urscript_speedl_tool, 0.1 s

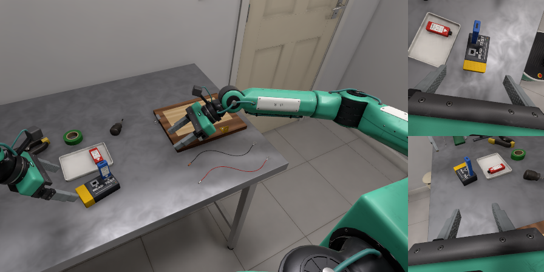R -55 584 577, -79 55 -28, -34 0 94, 60. L -335 591 404, 40 84 36, 68 0 -74, 110. Camera 707, 4 70 71, 100 -6 0

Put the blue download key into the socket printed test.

halt
